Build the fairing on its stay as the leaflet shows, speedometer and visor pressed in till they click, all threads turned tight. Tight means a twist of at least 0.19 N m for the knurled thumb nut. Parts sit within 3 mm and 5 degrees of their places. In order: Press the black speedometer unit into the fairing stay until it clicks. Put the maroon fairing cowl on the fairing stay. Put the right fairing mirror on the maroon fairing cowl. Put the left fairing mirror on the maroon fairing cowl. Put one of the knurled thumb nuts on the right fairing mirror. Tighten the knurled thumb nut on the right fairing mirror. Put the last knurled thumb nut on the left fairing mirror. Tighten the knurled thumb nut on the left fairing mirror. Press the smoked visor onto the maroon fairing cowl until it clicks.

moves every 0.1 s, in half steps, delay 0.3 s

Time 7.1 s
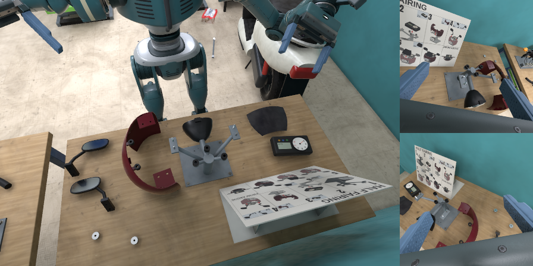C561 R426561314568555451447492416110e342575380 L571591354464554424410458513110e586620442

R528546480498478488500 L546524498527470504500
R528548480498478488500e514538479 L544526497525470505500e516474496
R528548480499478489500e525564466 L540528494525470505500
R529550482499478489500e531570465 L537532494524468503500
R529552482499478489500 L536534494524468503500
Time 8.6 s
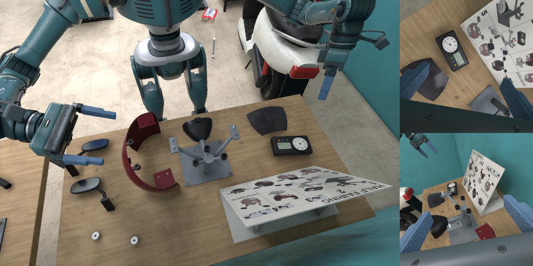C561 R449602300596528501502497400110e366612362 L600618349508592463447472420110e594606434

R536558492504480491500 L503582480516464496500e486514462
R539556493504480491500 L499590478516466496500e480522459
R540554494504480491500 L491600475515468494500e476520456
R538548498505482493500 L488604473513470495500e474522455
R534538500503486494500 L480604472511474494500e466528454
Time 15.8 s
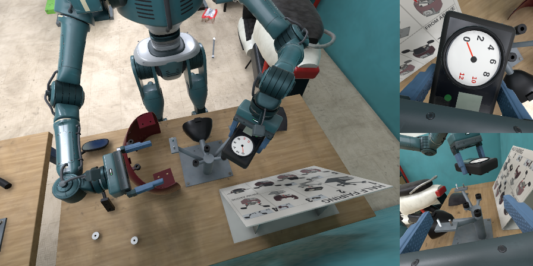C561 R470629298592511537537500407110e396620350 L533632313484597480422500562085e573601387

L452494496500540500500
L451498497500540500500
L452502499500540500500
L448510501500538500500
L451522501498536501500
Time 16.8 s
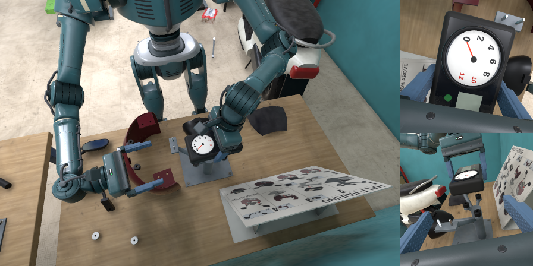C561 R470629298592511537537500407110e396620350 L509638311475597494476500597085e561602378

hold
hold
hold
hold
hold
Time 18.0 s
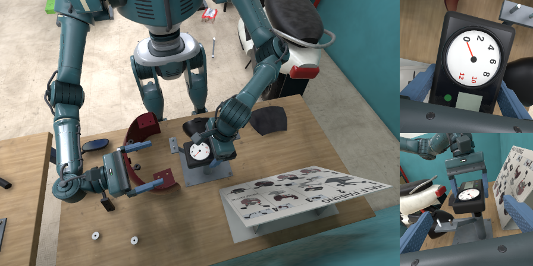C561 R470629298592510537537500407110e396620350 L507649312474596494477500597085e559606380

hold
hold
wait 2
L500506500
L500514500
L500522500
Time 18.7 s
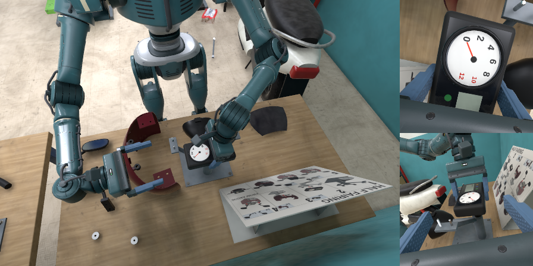C561 R470629298592511537537500407110e396620350 L507651312474596494477500597085e559607380

L501530502
L501538502
L499544503503500501500
L498544501
hold
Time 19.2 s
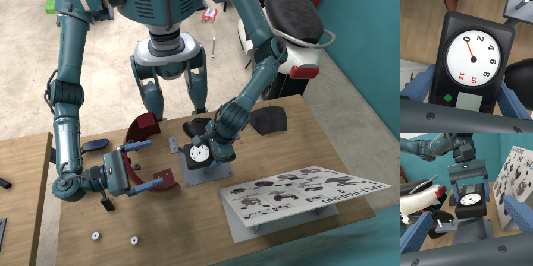C561 R470629298592511537537499407110e396620350 L508652312474596494477500597085e558607380

hold
L498538501
L498530501
L498518501
L498506501
L498498501
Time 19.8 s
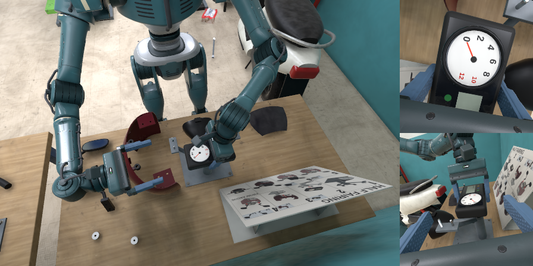C561 R470629298592511537537500407110e396620350 L508652312474596494477500597085e558607380

L498492501
L498490501
hold
hold
L498492501503500501515
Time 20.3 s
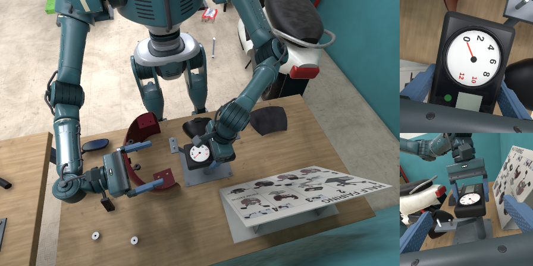C561 R470629298592511537537500407110e396620350 L508652312474596494477500597085e559607380

hold
hold
L503504501502500499500
L504496503
L506480503
L511456503
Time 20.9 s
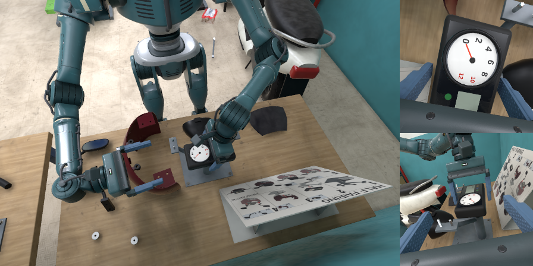C561 R470629298592511537537500407110e396620350 L507650311473596494477499597100e559607380

L514434501
L514430501
L510444501
L507466501
hold
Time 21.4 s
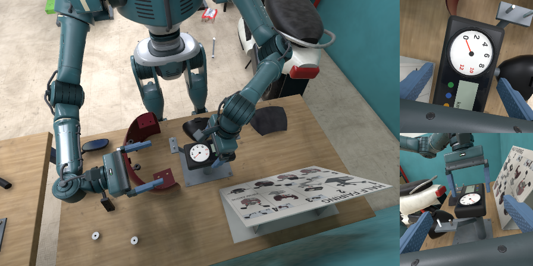C561 R470629298592511537537500407110e396620350 L510640312473596494477499597100e562601379

L500496500
hold
hold
R500496500 L493488508500498500460
R499494498 L484474517503494501460
R496488497 L473450530503490501460e499496498
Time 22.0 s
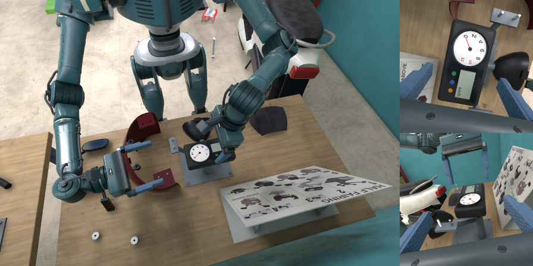C561 R470629298592510537537500407110e396620350 L511634312473596495477499597100e562599378

R495484498501498502500 L464434542505486502460e499488494
R494480501499498503500 L452424551506482503460e503468489
R494478501499500503500 L448424551509478504460e509448486
R493478499499500503500 L442426552510474506463e500448484
R491480500499500503500 L437430552510470506500e496448484
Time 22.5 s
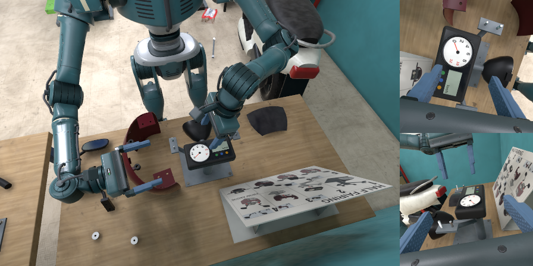C561 R469626298592511537538500407110e395619349 L504622320473596495469496595064e563596377

R491482500497500504500 L434438547511468508500e489454483
R491482500497500504500 L436446541512466509500e482464483
R491484500498500505500 L438458536512464509500
R491486500 L439466530510464510500
R491488500499500503500 L441474525511464512500
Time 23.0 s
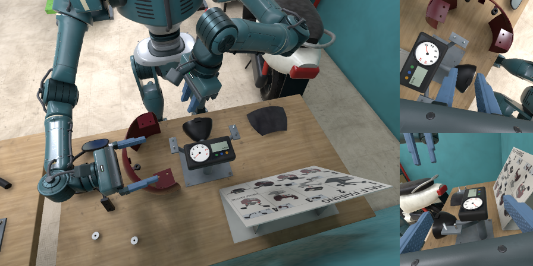C561 R467621298592514537538500407110e392617349 L488604333469595496447486583022e561583373

R491488500497498504500 L443480521509464513500
R492488502498498505500 L446488518508464511500
R492490502498500505500 L446494513507466512500
R492492502 L448502510507466512500
R492492502499500503500 L449506507506464515500
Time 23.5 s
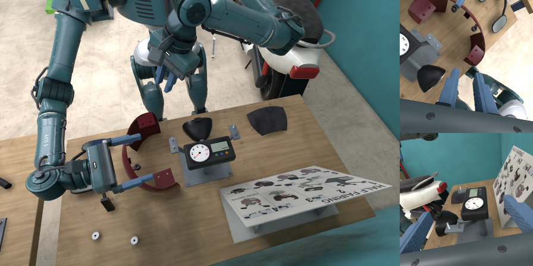C561 R465617298591518538538500408110e390615348 L473596340461592493425473560022e554582369

R492492502497500504500 L452512503504464516500
R492492502497500504500 L453516501503466514500
R492492502498500505500 L456524499503466514500
R492492502 L456528494503464514500
R492492502499498503500 L460536490501464515500
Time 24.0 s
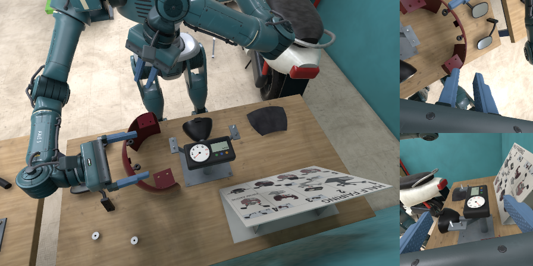C561 R462615298590522537538500407110e387613348 L459598342454587484414460533022e549585368

R493492504499498503500 L460542485499466514500
R493492504498500505500 L463554481499466514500
R493494504498500505500 L465562478499466514500
R493494504497500504500 L470574470497466515500
R493494504499500503500 L474582464497466515500
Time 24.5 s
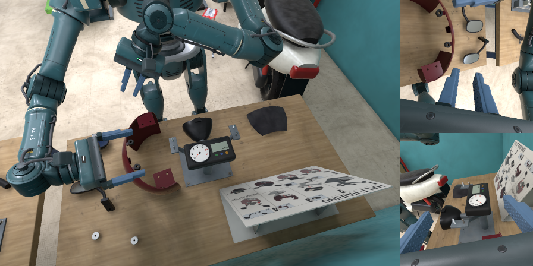C561 R460613299589526538539500408110e385612348 L448607339450581470414449505022e543593368

R493494504499500503500 L481592460498468513500
R495494503499498503500 L484594458497472511500
R496494502499500503500 L491596457496478509500
R497496504499500503500 L496596454497482506500
R497498504 L498592454496486505500
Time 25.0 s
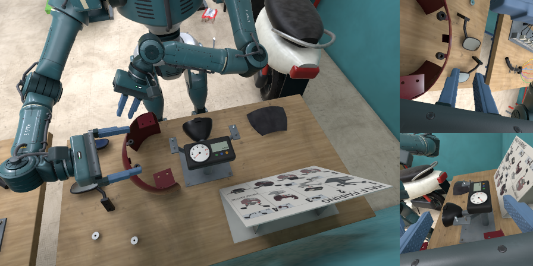C561 R459611300588529537539500408110e383611348 L442628330452575454423439481022e538608373

R499498503 L493582458497490504500e481528515
L488560465
L487536475
L491516487
hold
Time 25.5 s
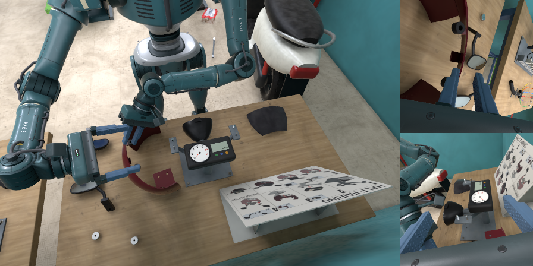C561 R458610301588531537539501408110e382611349 L440652319455571446430435472022e533618378

hold
R500500500
L501502497
L494508489
L486518483
L481526478498498501500
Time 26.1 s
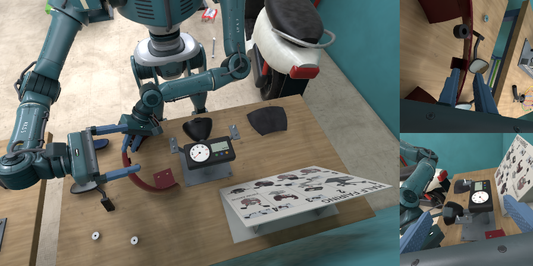C561 R458610301588531537539500408110e382610349 L438655316455571446430435472022e531618378

L481530476
L481528478500500500500
L485522481
L492512489
L496504497
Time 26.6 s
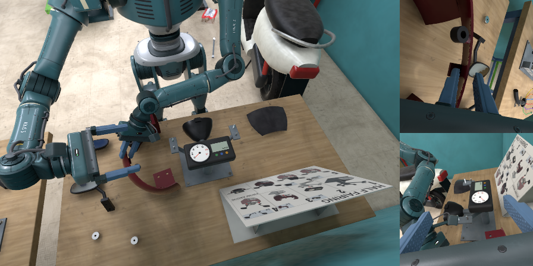C561 R458610301588531537539500408110e382610349 L434661311455571445430434472022e524618378

hold
L500500500
L500500500500500500478
hold
hold
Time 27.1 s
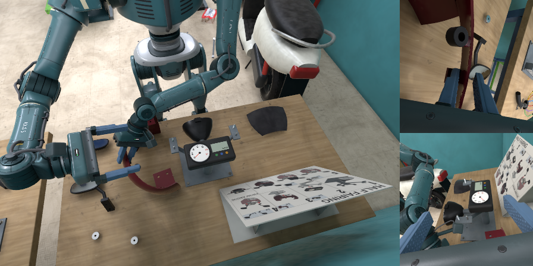C561 R458610301588531537539500408110e382610349 L433663310455571445430434472022e522618378

hold
hold
hold
L500496500
L500482500
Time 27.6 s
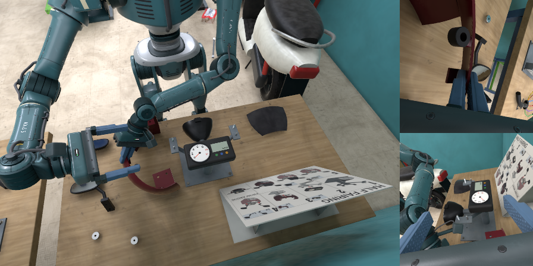C561 R458610301588531537539500408110e382610349 L433663310455571445430434472005e522618378

L499462503
L495444512500504500500
L490436528500510500500e517478486
L485448560500520500500e528484489
L484466588499532498500
L490476596499538498500
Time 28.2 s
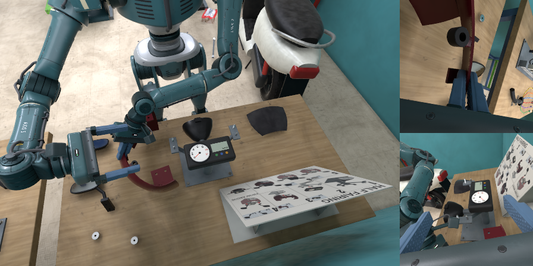C561 R458610301588531537539500408110e382610349 L432653312453570447430433474005e524616376

L501476590501540497500
L512476582502540499500
L520476575502540499500
L527476572499540498500e554472496
L531476570499540498500e554468496
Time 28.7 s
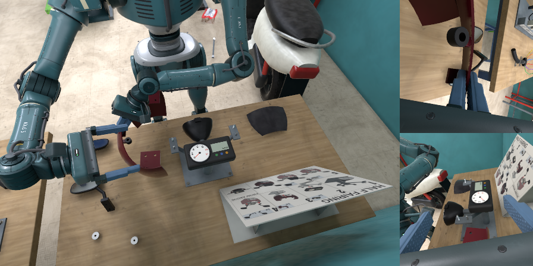C561 R458610301588531537539500408110e382610349 L430646335438570464425434498005e536614376

L533476566499540498500e551468498
L539476563499540498500
L541476560500540500500
L546476557500540500500
L550476555499540498500
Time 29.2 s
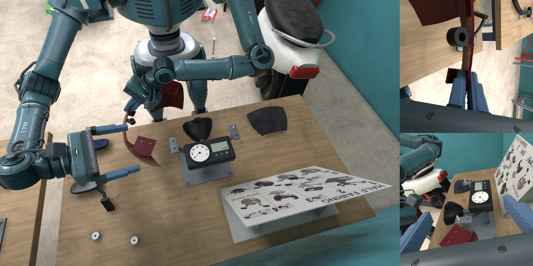C561 R458610301588531537539500408110e382610349 L438640353430570488429434525005e550607376

L553476553499540498500
L557478551499540498500
L560478547499540498500
L564478543499540498500
L569478540500540500500
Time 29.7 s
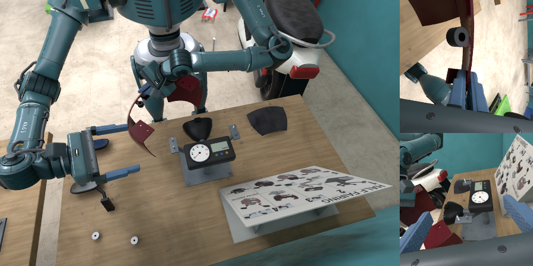C561 R458610301588531537539501408110e382610349 L451634367430570514443434549005e562602379

L576480536500540500500
L582482533500540500500
L591484526499540498500
L598488518499538498500
L600496501497532499500
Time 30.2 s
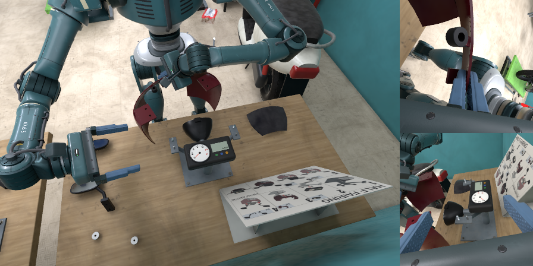C561 R458610301588531537539500408110e382610349 L470629378440570538465434566005e572598385

L593508482498526501500
L566522458500516500500
L537536442
L519544433
L513546432
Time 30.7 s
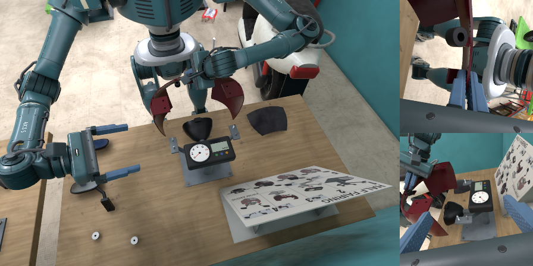C561 R458610301588531537539500408110e382610349 L493630377452570553484434573005e580596391

L514546433
L515544435
L514536445
L508526460
L505514479
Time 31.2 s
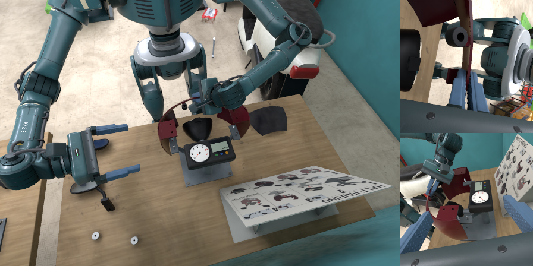C561 R458610301588531537539501408110e382610349 L497642360452570553484433573005e573600386

hold
hold
hold
L496500497495500498500
L493502495491502500500
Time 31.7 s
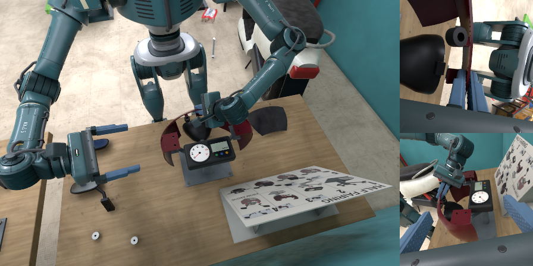C561 R458610301588531537539500408110e382610349 L498645354452570553484434573005e571600385

L494508497491502500500
L496514497494500501500
L499516498
L500518500
L500518500
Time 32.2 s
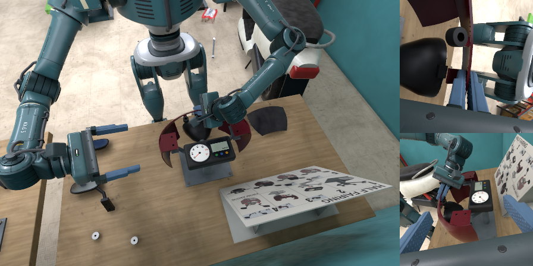C561 R458610301588531537539501408110e382610349 L497647354452573550484437576005e570601385

L500518500
L499516498
L499512498
L500506500
hold
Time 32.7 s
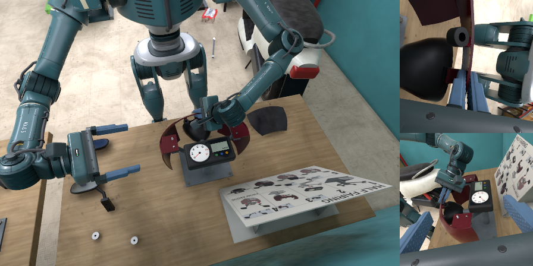C561 R458610301588531537539501408110e382610349 L497652354452572550484437576005e570603385

hold
L500502500500502500513
hold
hold
hold
L504494498
